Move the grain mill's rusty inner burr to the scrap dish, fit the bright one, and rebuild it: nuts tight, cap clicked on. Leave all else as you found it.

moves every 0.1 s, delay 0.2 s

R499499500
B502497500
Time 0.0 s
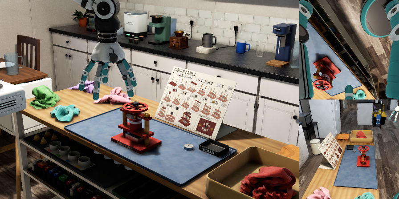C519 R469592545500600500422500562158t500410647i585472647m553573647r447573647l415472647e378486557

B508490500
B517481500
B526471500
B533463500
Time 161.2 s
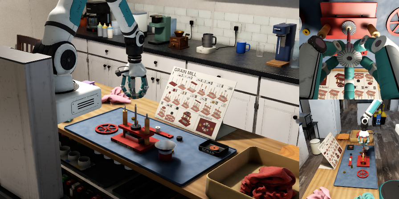C519 R485637659500600500513500599036t500475647i524492646m516522646r485522646l475492647e448497602

hold
R500501499500503500500
R500503499500507500500
R500503499500509500500
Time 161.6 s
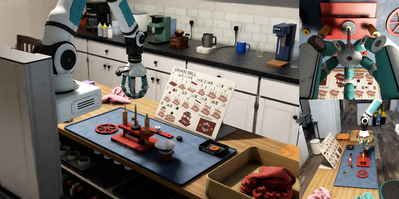C519 R485637659500600500514500599036t500475647i524492646m516522646r484522646l475493647e448497602

R501503499500510500500
R501505499500510500500
R500507498500509500500
R500510498
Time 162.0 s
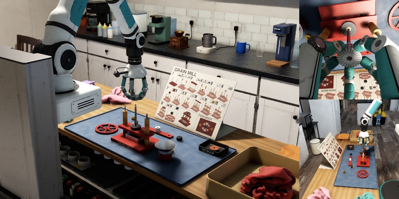C519 R485640659500600500529500596036t500475647i524492646m516522646r484522646l475493647e449499604

R500513498501502500500
R500512499
R500508499
R500504498
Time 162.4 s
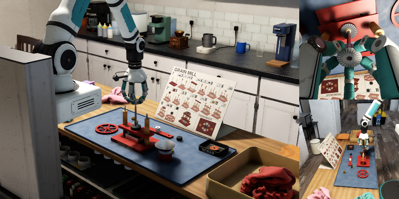C519 R485645659500600500534500594036t500475647i524492646m516522646r484522646l475493647e451501607

hold
hold
hold
hold
hold
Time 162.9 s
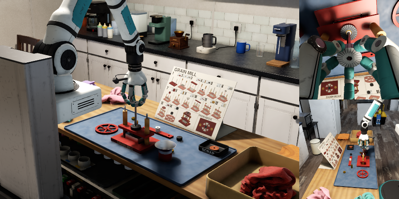C519 R485646659500600500533500594036t500475647i524492646m516522646r484522646l475493647e452502607

R501498499
R501498498
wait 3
R500502499
R500505499
R500506499
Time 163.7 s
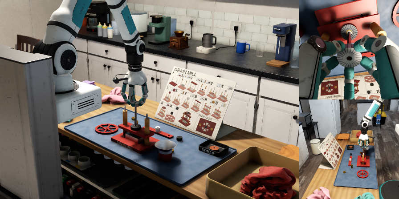C519 R485646659500600500533500594036t500475647i524492646m516522646r484522646l475493647e452502607

R500505498
hold
Ri490504496m494489495r506489495
hold
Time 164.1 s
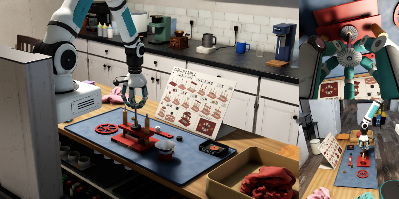C519 R485649659500600500533500594036t500475647i524492646m516522646r484522646l475493647e453503609

hold
R501505499500497500500
R501511499500494500500
R500514499500492500500
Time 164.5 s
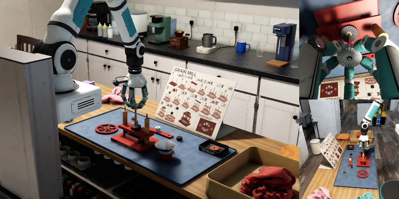C519 R485649659500600500533500594036t500475647i524492646m516522646r484522646l475493647e453503609

R500513498500490500500
R500514498500490500500
R500516498500491500500
R500521499500494500500
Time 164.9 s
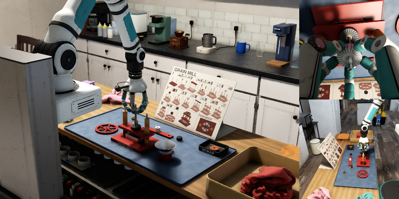C519 R485656659500600500520500598036t500475647i524492646m516522646r484522646l475493647e455506612

R500525499
R500525498
R500522498
R500515498
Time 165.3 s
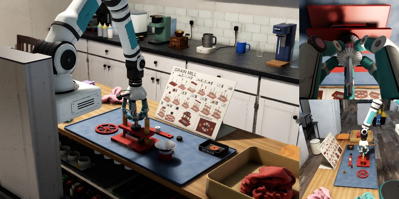C519 R485665659500600500513500599036t500475647i524492646m516522646r484522646l475493647e458512617

R500509499t500507497i492503496m495491496r505492496l510503495
R500503499t500502499i497501499m498497499r502497499l504501499
Rt500499500i501500500m500501500r499500500l499500500
Rr499501500
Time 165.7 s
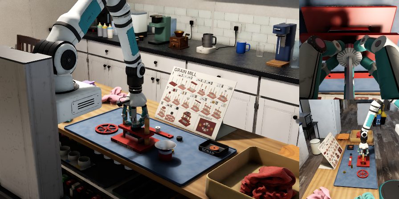C519 R485672659500600500514500599037t500475647i525492646m516522646r484522646l475493646e460517621

Ri501500500m501501500l499500500
Rt500499500i501500500r500501500
Rt500497500i503499500m502502500r498502500l497499500
Rt500492500i506498500m504505500r496505500l494497500
Rt500494500m503504500l495498500
Ri503499500m501502500r498502500l498499500
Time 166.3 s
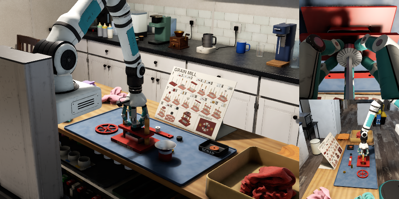C519 R485672659500600500514500599042t500472647i527491647m517524647r483524647l472492647e460517621

hold
hold
R500487498r501500500
R500473498
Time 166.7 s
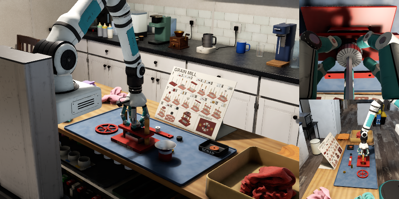C519 R485672659500600500514500599052t500466647i532490647m520528647r480527646l468490647e460517621

R500459499
R500451498500499500500
R501447499
R500449501t500503500i498501500m499498500r500499500l503500500
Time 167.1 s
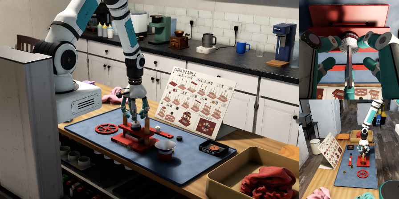C519 R485656659500600500513500599052t500466647i532490647m520528647r481528646l468490647e455507613

R500459511t500506500i495502500m497495500r502496500l506501500
R499473523t500506500l506502500
R499494536t500505500i495502500m497495500r503496500
R499511544i497501500r503496500
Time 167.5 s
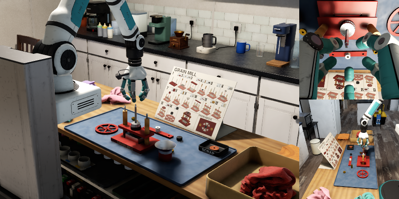C519 R485639664500600500513500599043t500472647i528491647m517524647r482525647l473491647e449500606

R499523546t500504498i495501498m497496498r503496498l506502498
R498527545t500500499i499500500m499499500r501498500l501500500
R498530541t500499500
R498533538
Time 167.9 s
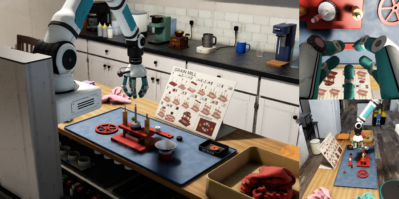C519 R484647683500600499513501599034t500476646i524492646m515520646r485521646l477493646e452511620

R499539532
R499544525
R500548516
R500547510
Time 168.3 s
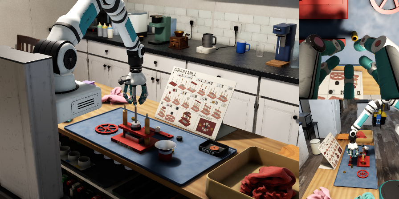C519 R484663698500600499513501599036t500474647i525492647m515521647r484521647l476492647e454528633

R500540504
R500529501
R500515499
hold
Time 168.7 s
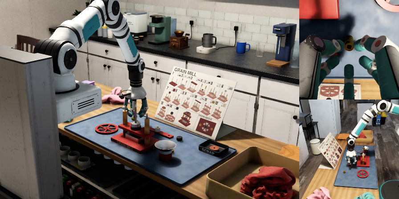C519 R484681701500600499513501599036t500474647i525492647m515521647r484521647l476492647e456542639

R500499498
hold
R500500498
R501508498
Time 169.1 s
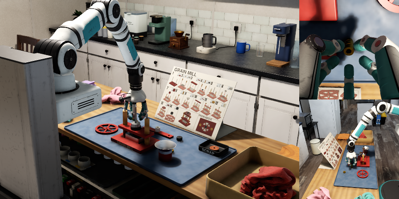C519 R484682701500600500513500599036t500474647i525492647m515521647r484521647l476492647e456543639

R501517498
R500518498
R500513499
R500506499
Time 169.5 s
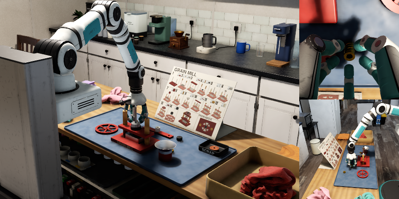C519 R484688701500600499513501599036t500474647i525492647m515521647r484521647l476492647e457547640

hold
hold
Rt500502500i498501500m499498500r501499500l502501500
Rt500505500i495502500m497496500r503496500l505502500
Rt500505500i495502500m497496500l505502500
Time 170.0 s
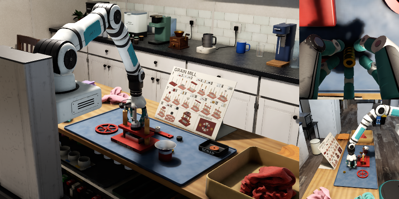C519 R484690701500600500513500599036t500474647i525492647m515521647r484521647l476492647e457549641

Rt500505500i495502500m496495500r503496500l506502500
Rt500505500i494502500m496495500r503496500l506502500
Rt500505500i494502500m496495500r503496500l506502500
Rt500505500i494502500m496495500r503496500l506502500
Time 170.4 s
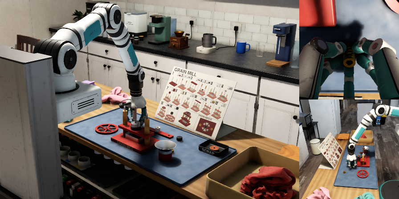C519 R484690701500600500513500599025t500480647i519494647m512516647r487517647l482494647e457549641

Rt500505500i494502499m496495499r503496500l506502499
Rt500501500i499500499m499499499r504496500l502500499
Rt500502498i495501497m497495497r503497498l506502497
Rt500506496i490503494m494491494r505493494l510503494
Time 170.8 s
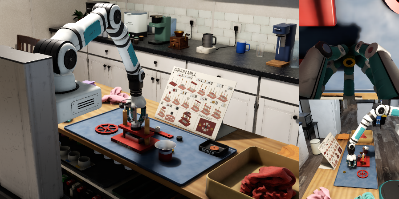C519 R484690701500600500513500599016t500485647i515495648m509513648r490513647l486496648e457548641

Rt500509495i486505492m491488492r507490492l514505492
R500498499t500509495i486506492m491488492l515505492
R500495499l514504492
R500492499t500508496
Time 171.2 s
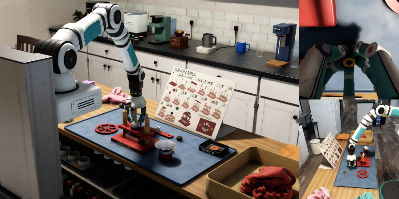C519 R484690701500600500513500599014t500485646i514495647m509512647r491512646l486496647e457549641

R500490499
R500488498
R500485499
R501484499
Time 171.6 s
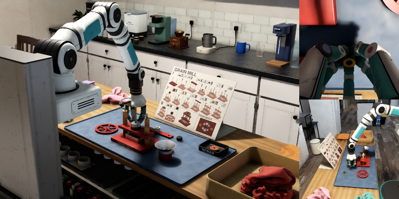C519 R484688701500600500513500599014t500486646i514495647m509512647r491512646l487496647e457547640

R500489499
hold
hold
hold
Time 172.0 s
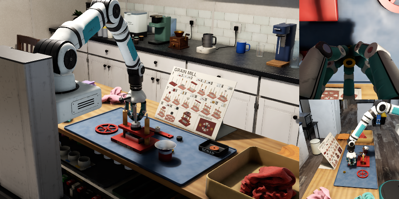C519 R484682701500600500513500599014t500486646i514495647m509512647r491512646l487496647e456543639

R501487497i487506493l515503492
R501473495
R501460489
R500455482
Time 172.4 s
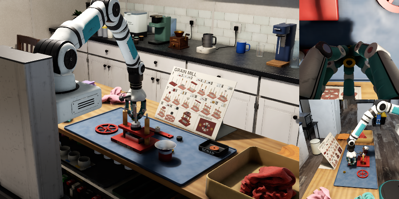C519 R484677700500600500513500599014t500486646i514495647m508512647r491512646l487496647e456538637

R501454475
R501457468
R502460463
R502462460
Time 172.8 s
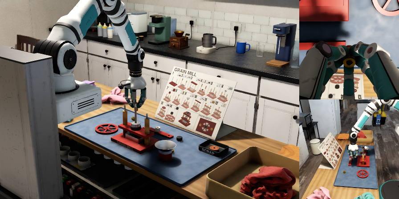C519 R484659691500600500513500599014t500486646i514495647m508512647r491512646l487496647e454521628

R502464459
R502466458
R502468458
R502471459
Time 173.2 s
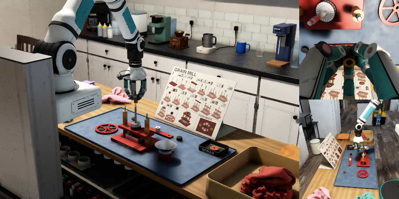C519 R484645676500600501513499599014t500486646i514495647m508512647r491512646l487496647e452509617

R502481466
R501493475
R501499487
hold
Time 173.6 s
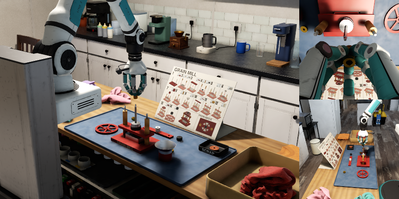C519 R485635660500600500513500599014t500486646i514495647m508512647r491512646l487496647e448497602

R500499498
hold
R500500498
R500505498
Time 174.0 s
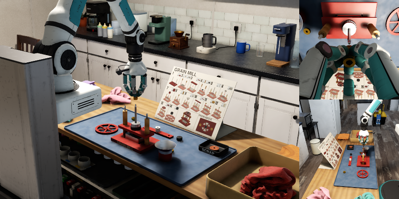C519 R485636659500600500513500599014t500486646i514495647m508512647r491512646l487496647e448497602

R500511498
R500513498
R500511499
R500507499i487507492m492488492r508491493l515503491
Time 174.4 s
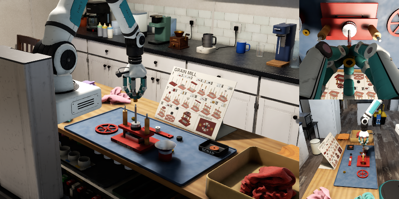C519 R485640658500600500513500599014t500486646i514495647m508512647r491512646l487496647e449499604

R500505498
R500503498
hold
hold
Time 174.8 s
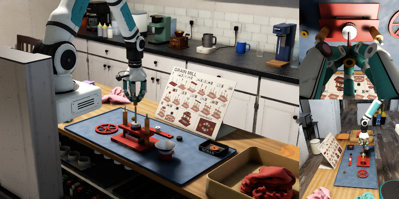C519 R485643658500600500513500599014t500486646i514496647m508512647r491512646l487496647e450500605

hold
R500510499
R500522499
R500530499
R501531499
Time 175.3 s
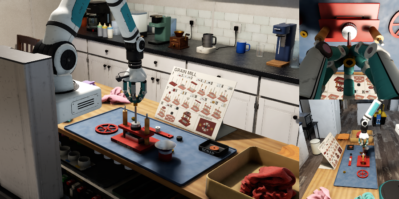C519 R485644659500600500513500599014t500486646i514496647m508512647r491512646l487496647e451501606

R500531498
R500528497
R500521498
R500513499t500506497i490505495m495490495r506494496l511503494
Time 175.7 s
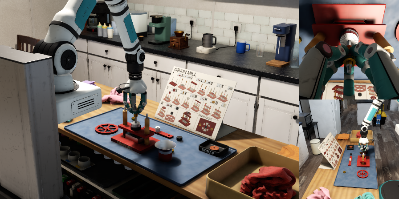C519 R485660659500600499513501599014t500486646i514496647m508512647r491512646l487496647e457510616

R500505499t500502499i497502498m498497498r502498499l504501498
Rt500499500i501500500m500501500r499500500l499500500
hold
Rt500499500m500500499r500500499
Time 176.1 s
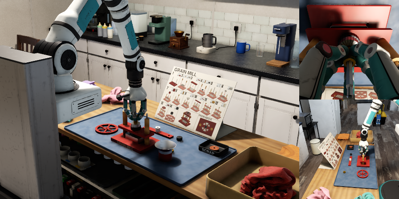C519 R485664659500600500513500599015t500485646i515495647m509513648r490513647l486496647e458512617

Rt500499500i501500500m501500500r500501500l500499500
Rt500497500i503499500m502502500r499503500l498499500
Rt500494500i508497499m505506500r496506500l492497499
Rt500493500m505506499r496506500l491497499
Rm503504499r497504500l494498499
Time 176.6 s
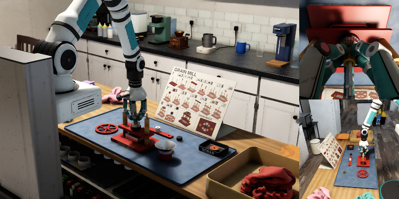C519 R485665659500600500513500599023t500481647i518494647m511515647r488516646l483494647e458512617

Rt500498500i502499500r499501500
hold
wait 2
R500491499
R500483498
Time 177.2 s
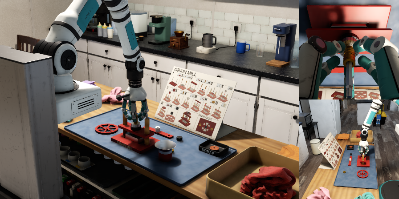C519 R485665659500600500513500599032t500476647i523492647m514519646r486519646l477492646e458512617

R500473498
R501466499
R500462499
R501461498t500498500i502500500m501502500r499502500l498499500
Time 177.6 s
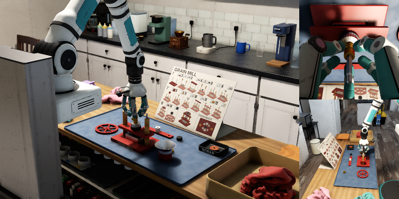C519 R485656659500600500513500599032t500476647i523492647m514519646r486519646l477492646e455506612

R504464495t500494500i505499500m503505500r497505500l495498500
R508469490t500491500i508498500m505507500r495507500l492497500
R515480482t500490500i510497500m506508500r494509500l490497500
R521490475t500490500i511496500m507509500r493509500l489497500
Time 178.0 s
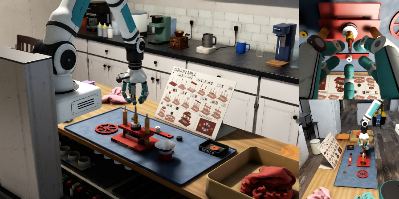C519 R486641657500600500513500599039t500472647i526492646m516522646r484522646l474491646e450498603

R525500471t500489500i511496500m507509500r493509500l489497500
R526506470t500489500i511496500m507510500r493509500l489496500
R525511470t500489500i511496500m507510500r493510500l489496500
R524512471t500489500i511496500m507510500r493510500l489496500
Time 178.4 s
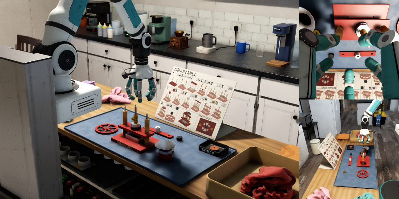C519 R493637649500600500513500599062t500460647i537488647m523531646r477531646l463488646e452496598

R524513472t500489500i511497500m507509500r493510500l489497500
R524515472t500489500i511497500m507509500r493509500l489497500
R524517473t500492500i509497500m505507500r495507500l491497500
R522520474
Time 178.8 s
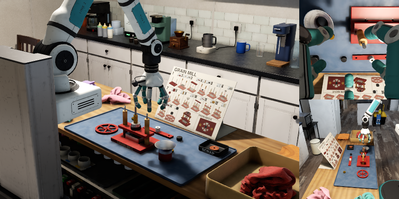C519 R504643637500600500513500599091t500446647i550484647m531543646r469543647l450484646e459498595

R519525477
R516529480m501501500
R512533485
R509535489
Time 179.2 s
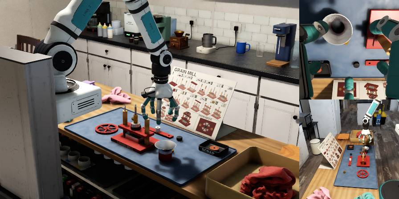C519 R513652626499600500513500599106t500439647i559481647m536549646r464549647l441481646e468503594

R505535492
R503531494
R501525497
R500518498
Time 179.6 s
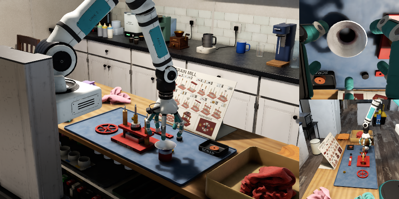C519 R517667621499600500513500599107t500438647i559481647m536550646r464550647l441481646e479513597

R500509499
hold
hold
hold
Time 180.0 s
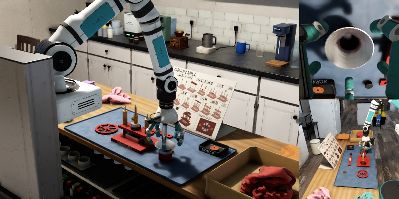C519 R518675620500600500513500599107t500438647i559481647m536550646r464550647l441481646e483519599

hold
hold
R499499500
hold
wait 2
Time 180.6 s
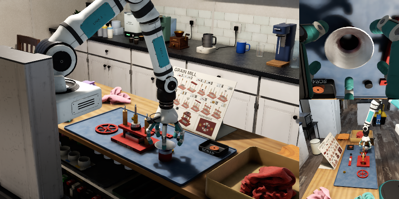C519 R518675621500600500513500599107t500438647i559481647m536550646r464550646l441481646e483519599

R499509499
R499520498
R500526499
R501526499
R499520499
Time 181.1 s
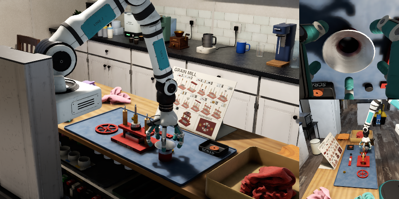C519 R517679620500600500513500599107t500438647i559481647m536550646r464550646l441481646e485522601

R499513499
hold
R499501499
hold
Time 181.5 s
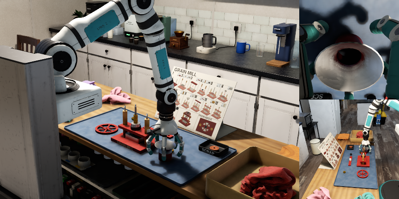C519 R518688620500600500513500599107t500438647i559481647m536550646r464550646l441481646e489529603

Rt500503500i497501500m498497500r502497500l504501500
Rt500505500i495502500m497496500r503496500l505502500
Rt500505500m497496500r503496500l505502500
Rt500505500i495502500m497496500r503496500l505502500
Rt500505500i495502500m497496500r503496500l505502500
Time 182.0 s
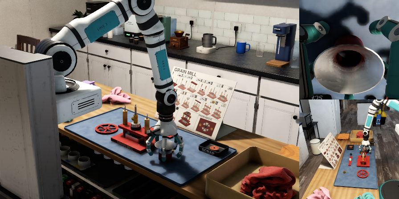C519 R518689620500600500513500599100t500442647i556482647m534547646r466547646l445482646e489530603

Rt500505500i495501500m497496500r503496500l505501500
Rt500505500i495501500m497496500r503496500l505501500
Rt500505500i495501500m497496500r503496500l505501500
Rt500505500i495502500m497496500r503496500l505502500
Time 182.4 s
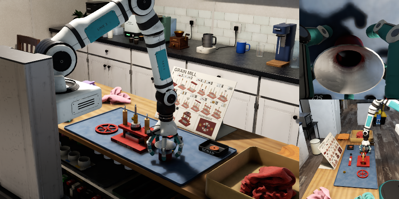C519 R518689620500600500513500599090t500447647i551484647m531543646r469543647l449484646e489530603

Rt500505500i495502500m497496500r503496500l504502500
Rt500505500i495502500m497496500r503496500l504502500
Rt500505500i495502500m497496500r503496500l504501500
Rt500505500i495502500m497496500r503496500l505501500
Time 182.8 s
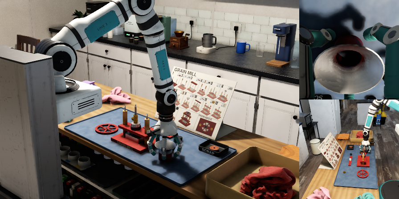C519 R518689620500600500513500599077t500454647i545485647m528538647r472538647l455486646e489530603

Rt500505500i495502500m497496500r503496500l505501500
Rt500505500i495502500m497496500r503496500l504502500
Rt500505500i495501500m497496500r503496500l504502500
Rt500505500i495501500m497496500r503496500l504502500
